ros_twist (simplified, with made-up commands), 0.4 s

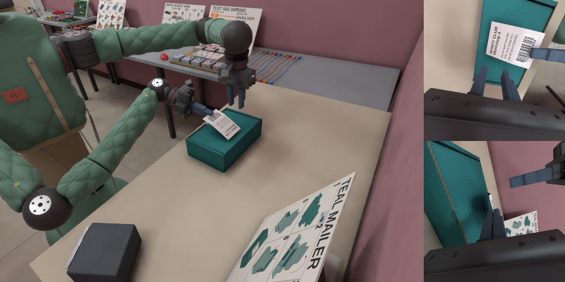R 654 399 129, 92 29 -25, 26 3 97, 0. L 726 458 170, 0 -1 -100, -99 -12 0, 28. Base. Camera 1189 -94 586, -57 53 -62, 71 70 -6

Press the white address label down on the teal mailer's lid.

right_twist: {linear: {x: -0.004, y: -0.002, z: -0.073}, angular: {x: -0.04, y: 0.25, z: 0.00}}
right_gripper: {position: 0.000}
left_twist: {linear: {x: -0.008, y: -0.112, z: -0.139}, angular: {x: 0.00, y: 0.00, z: 0.00}}
left_gripper: {position: 0.028}
cmd_vel: {linear: {x: 0.000, y: 0.000}, angular: {z: 0.000}}
